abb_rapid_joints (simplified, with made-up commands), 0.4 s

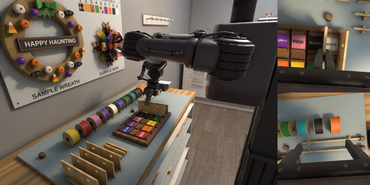R joints 95 54 -91 91 -75 -10 -54, 604 -294 214, 37 0 -93, 0 -100 0, 110. L joints 96 1 -109 90 -71 -11 0, 472 -64 111, 29 0 -96, 0 -100 0, 5. Torso joints 811. Base. Camera 72 709 527, 47 -80 -37, -87 -50 -3
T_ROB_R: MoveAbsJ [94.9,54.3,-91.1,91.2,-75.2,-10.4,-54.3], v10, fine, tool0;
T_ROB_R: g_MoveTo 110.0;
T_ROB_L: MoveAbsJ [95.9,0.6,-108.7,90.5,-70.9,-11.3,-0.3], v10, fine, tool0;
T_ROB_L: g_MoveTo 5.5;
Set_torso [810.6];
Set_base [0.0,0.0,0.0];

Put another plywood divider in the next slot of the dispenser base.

T_ROB_L: MoveAbsJ [94.8,0.4,-109.5,89.4,-69.8,-11.9,-1.2], v30, fine, tool0;
T_ROB_L: g_MoveTo 0.5;
